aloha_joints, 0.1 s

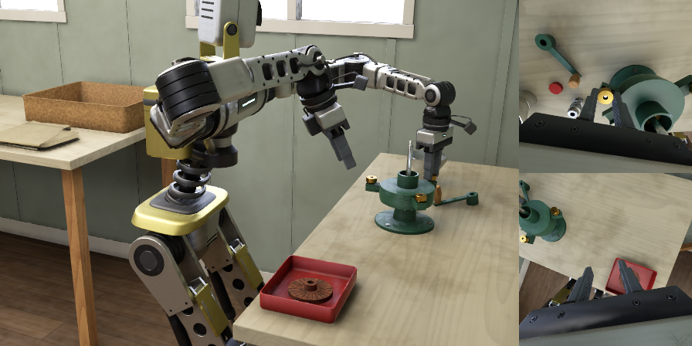R joints 129 55 -104 130 101 -72 -135, 379 -141 1064, 36 21 -91, 50 -86 0, 46. L joints 95 47 -98 82 94 -86 -166, 514 276 917, 0 0 -100, -36 -93 0, 27. Torso joints 374. Base. Camera 638 -1287 1425, -34 88 -32, 93 36 0
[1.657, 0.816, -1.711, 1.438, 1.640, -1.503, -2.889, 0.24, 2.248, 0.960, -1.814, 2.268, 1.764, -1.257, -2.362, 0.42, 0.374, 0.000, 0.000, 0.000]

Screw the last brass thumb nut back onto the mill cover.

[1.657, 0.816, -1.712, 1.438, 1.640, -1.502, -2.889, 0.38, 2.248, 0.960, -1.814, 2.267, 1.764, -1.257, -2.362, 0.42, 0.374, 0.000, 0.000, 0.000]
